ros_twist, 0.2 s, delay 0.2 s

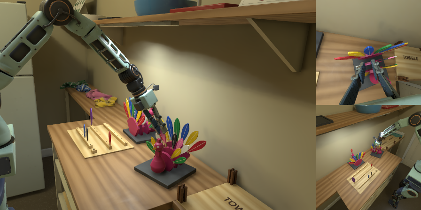R 664 -11 1028, 45 -21 -87, 28 -89 36, 23. Base. Camera 138 -910 1436, 47 84 -27, 87 -48 3

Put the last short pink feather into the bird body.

twist: {linear: {x: 0.004, y: -0.008, z: -0.021}, angular: {x: 0.00, y: 0.00, z: 0.00}}
gripper: {position: 0.000}
cmd_vel: {linear: {x: 0.000, y: 0.000}, angular: {z: 0.00}}
